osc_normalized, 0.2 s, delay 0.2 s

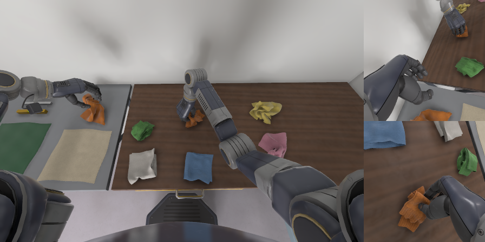R 522 -48 850, 24 -35 -90, -52 74 -43, 5, tips 16 40 123, 16 61 125, 4 60 125, -12 54 122, -27 55 110. L 496 364 1000, 15 -19 -97, -61 76 -24, 36, tips 15 -21 124, 21 -72 125, 4 -72 125, -12 -72 122, -28 -74 109. Base. Head 0 57. Camera 103 2 1470, 54 0 -84, 0 -100 0

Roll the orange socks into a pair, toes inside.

[0.003, -0.007, 0.023, -0.124, -0.092, 0.015, 0.99, 0.000, 0.000, 0.000, 0.000, 0.000, 0.000, 0.000, 0.000, 0.000, 0.000, 0.000, 0.000, 0.000, 0.000, 0.000, 0.000, 0.000, 0.000, 0.000, 0.000, 0.000, 0.26, 0.000, 0.000, 0.000, 0.000, 0.000, 0.000, 0.000, 0.000, 0.000, 0.000, 0.000, 0.000, 0.000, 0.000, 0.000, 0.000, 0.000, 0.000, 0.000, 0.000]
